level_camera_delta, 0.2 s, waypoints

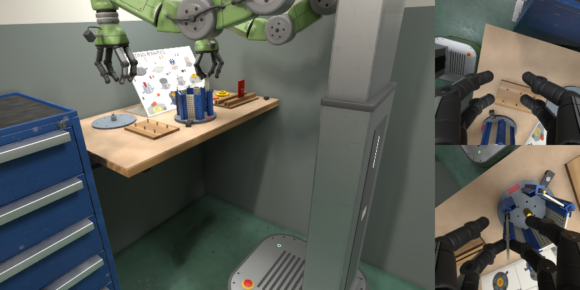R -48 199 1188, -1 100 -1, -94 -1 -35, 48, tips 18 -32 147, 18 32 146, -18 8 146, -18 -8 146. L -302 143 859, 1 100 0, -91 1 42, 38, tips 18 27 146, 18 -27 146, -18 -26 146, -18 27 147. Base. Camera 1179, -2 40 92, 100 4 0

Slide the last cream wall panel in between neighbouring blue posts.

R500538501500500500499t500500500i500500500m500491496r500510496 L500500500500500500501t500500500i500500500m500500500r500500500 B500500500
